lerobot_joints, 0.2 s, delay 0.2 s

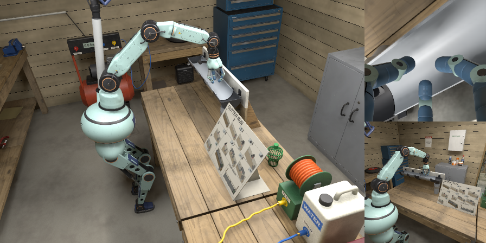R joints 12 32 69 3 67 -36, 587 -115 277, 7 1 -100, 91 40 7, 28, tips 0 -23 147, 19 11 146, -19 11 147. Torso joints 261. Base. Camera 27 -1544 1068, 18 79 -58, 96 -27 -6
{"j1.pos": 11.7, "j2.pos": 31.7, "j3.pos": 69.2, "j4.pos": 3.2, "j5.pos": 66.7, "j6.pos": -36.4, "grip.pos": 20, "thumb_x.pos": 0.0, "thumb_y.pos": -22.6, "thumb_z.pos": 146.7, "index_x.pos": 19.1, "index_y.pos": 11.1, "index_z.pos": 146.2, "middle_x.pos": -18.8, "middle_y.pos": 11.0, "middle_z.pos": 146.6, "t1.pos": 261.0, "forward.pos": 0.0, "left.pos": 0.0, "turn_left.pos": 0.0}

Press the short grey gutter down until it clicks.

{"j1.pos": 11.1, "j2.pos": 36.9, "j3.pos": 60.0, "j4.pos": 1.9, "j5.pos": 74.4, "j6.pos": -41.1, "grip.pos": 20, "thumb_x.pos": 0.0, "thumb_y.pos": -23.2, "thumb_z.pos": 146.5, "index_x.pos": 19.5, "index_y.pos": 11.4, "index_z.pos": 146.2, "middle_x.pos": -19.3, "middle_y.pos": 11.0, "middle_z.pos": 146.6, "t1.pos": 261.0, "forward.pos": 0.1, "left.pos": 0.1, "turn_left.pos": 0.0}
